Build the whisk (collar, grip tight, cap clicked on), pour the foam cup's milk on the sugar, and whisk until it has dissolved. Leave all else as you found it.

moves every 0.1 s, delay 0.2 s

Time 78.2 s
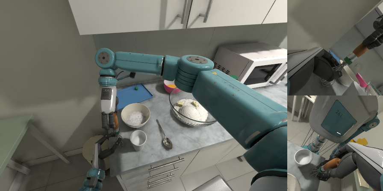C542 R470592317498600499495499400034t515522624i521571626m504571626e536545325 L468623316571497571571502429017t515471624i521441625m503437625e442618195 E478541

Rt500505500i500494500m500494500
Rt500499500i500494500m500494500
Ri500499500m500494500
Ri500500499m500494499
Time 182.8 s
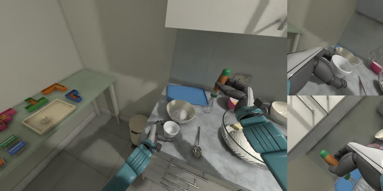C542 R576566343450500587586495550022t516533623i520570626m504570626e603602230 L531627327590534527529500404078t515500625i521407626m504407625e445618238 E512541

hold
hold
hold
Lm500501500
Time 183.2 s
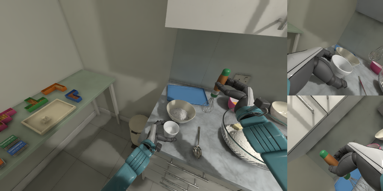C542 R576566342450500587586495550023t516532623i521570626m504570626e603602230 L531627327590534527529500404078t515500625i521407626m504407625e445618238 E512541

Lt500496500i500504500m500505500
hold
Lt500496500i500504500m500505500
Lt500496500i500504500m500505500
Lt500496500i500504500m500505500
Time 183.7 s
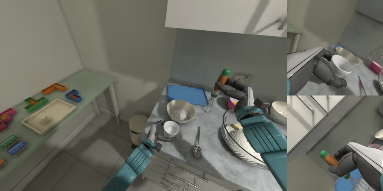C542 R576566342450500587586495550023t516532623i521570626m504570626e603602230 L531627327590534527529500404070t515496625i521410626m504411625e445618238 E512541

Lt500496500i500504500m500505500
Lt500496500i500504500m500505500
Lt500496500i500504500m500505500
Lt500496500i500504500m500505500
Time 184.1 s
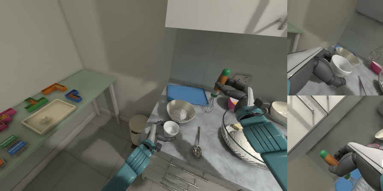C542 R576566342450500587586495550023t516532623i521570626m504570626e603602230 L531627327590534527529500404060t515492625i521416626m504418625e445618238 E512541

Lt500501500i500504500m501500500
Lt500497500i500501500m500501500
Lt500492500i500502500m500502500
hold
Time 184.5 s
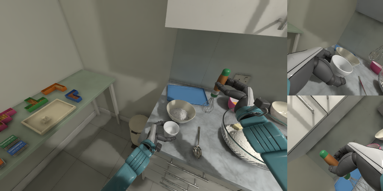C542 R576566342450500587586495550023t516532623i521570626m504570626e603602230 L531627327590534527529500404059t515492625i521418626m504419625e445618238 E512541

Li500503500
Li500504500m500504499
hold
hold
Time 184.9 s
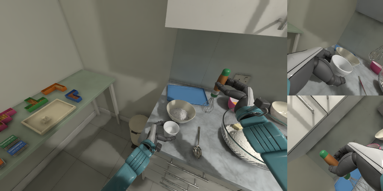C542 R576566342450500587586495550023t516532623i521570626m504570626e603602230 L531627327590534527529500404057t515490625i521417626m504419626e445618238 E512541

L500495500
L500491501
L500487502
L500483502500499501500
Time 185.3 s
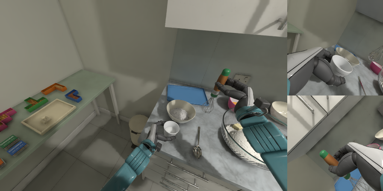C542 R576566342450500587586495550023t516532623i521570626m504570626e603602230 L531624327590534527529500404056t515490625i521418626m504420625e445618238 E512541

L500470503
L500459506500498501500e497500522
L499456512501497502500e493498538
L498460520502495503500e494495548
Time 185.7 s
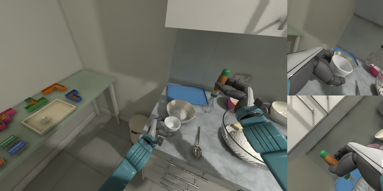C542 R576566343450500587586495550023t516532623i521570626m504570626e603602230 L531613328589535528530500405056t515490625i521418626m504420625e446618243 E512541

L498472531503492504500e498491552
L498484540503490505500e500487552
L497493545503489506500e501484551
L497498546504488506500e502481547
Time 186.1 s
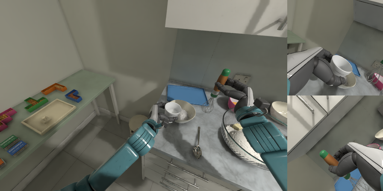C542 R576566343450500587587495550023t516532623i521570626m504570626e603602230 L530601343582540541542506409056t515490625i521418626m504420625e444615264 E512541

L497502546504488506500e509483535
L497504543503489506500e516486523
Rt503526490 L498505531502492505500
L499504518502495503500
